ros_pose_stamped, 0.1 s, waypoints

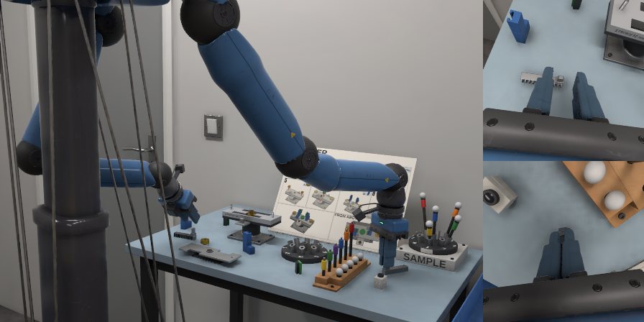R 601 -301 35, 1 1 -100, 31 95 1, 6. L 362 234 77, 66 25 -71, 35 -94 0, 29. Base. Camera -596 -1072 549, 65 73 -18, 75 -66 1
right_pose: {position: {x: 0.6012, y: -0.3015, z: 0.0351}, orientation: {x: 0.156, y: 0.988, z: 0.004, w: 0.002}}
right_gripper: {position: 0.0063}
left_pose: {position: {x: 0.3618, y: 0.2339, z: 0.0768}, orientation: {x: -0.910, y: -0.163, z: -0.375, w: 0.068}}
left_gripper: {position: 0.0287}
base: {forward: 0.0000, left: 0.0000, turn_left: 0.000}

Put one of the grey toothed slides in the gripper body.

right_pose: {position: {x: 0.6033, y: -0.2986, z: 0.0741}, orientation: {x: 0.173, y: 0.982, z: 0.003, w: 0.076}}
right_gripper: {position: 0.0000}
left_pose: {position: {x: 0.3623, y: 0.2342, z: 0.0772}, orientation: {x: -0.908, y: -0.167, z: -0.379, w: 0.067}}
base: {forward: 0.0001, left: 0.0003, turn_left: 0.000}
